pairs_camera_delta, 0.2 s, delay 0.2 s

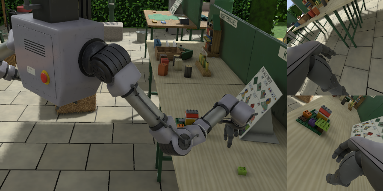R 374 203 1390, -4 91 40, 13 -40 91, 42, tips 15 19 124, 23 76 125, 5 74 125, -11 40 66, -27 38 59. L -440 52 1800, -4 91 40, -67 28 -69, 96, tips 15 12 123, 26 -105 124, 5 -106 125, -16 -106 122, -40 -102 103. Base. Camera 819, 4 -91 -40

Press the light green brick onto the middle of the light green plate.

R: position x=+34 y=+41 z=-73 rotation rx=+0.0 ry=-1.1 rz=-0.5 grip=-5 thumb thumb_x=+0 thumb_y=+5 thumb_z=+0 index index_x=+0 index_y=-3 index_z=+0 middle middle_x=+0 middle_y=-3 middle_z=+0 ring ring_x=+0 ring_y=+0 ring_z=-1 little little_x=+0 little_y=+0 little_z=+0 | L: position x=+0 y=+0 z=+0 rotation rx=+0.1 ry=+0.0 rz=+0.1
